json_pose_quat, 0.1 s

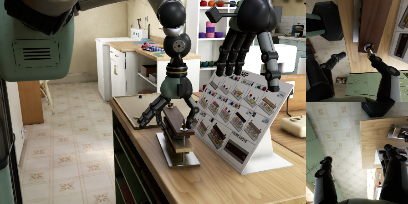R 455 -371 343, 0 0 -100, 0 100 0, 126, tips 0 -75 145, 23 74 147, 0 74 147, -23 74 147. L 410 -103 146, 1 0 -100, 99 -16 1, 57, tips 0 39 145, 23 -103 129, 0 -36 147, -23 -102 129. Base. Camera 96 -875 461, 29 91 -28, 95 -30 0
{"right": {"position": [0.455, -0.371, 0.343], "rotation": [0.001, 0.000, -1.000, 0.000], "gripper": 0.126, "thumb": [0.000, -0.075, 0.145], "index": [0.023, 0.074, 0.147], "middle": [0.000, 0.074, 0.147], "ring": [-0.023, 0.074, 0.147]}, "left": {"position": [0.410, -0.103, 0.146], "rotation": [0.001, 0.761, 0.648, 0.004], "gripper": 0.057, "thumb": [0.000, 0.039, 0.145], "index": [0.023, -0.103, 0.129], "middle": [0.000, -0.036, 0.147], "ring": [-0.023, -0.102, 0.129]}, "base": [0.000, 0.000, 0.000]}

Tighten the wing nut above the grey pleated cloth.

{"right": {"position": [0.455, -0.372, 0.342]}, "left": {"position": [0.392, -0.099, 0.145], "rotation": [0.000, 0.762, 0.648, 0.001], "gripper": 0.056, "thumb": [0.000, 0.038, 0.145], "index": [0.023, -0.102, 0.129]}}
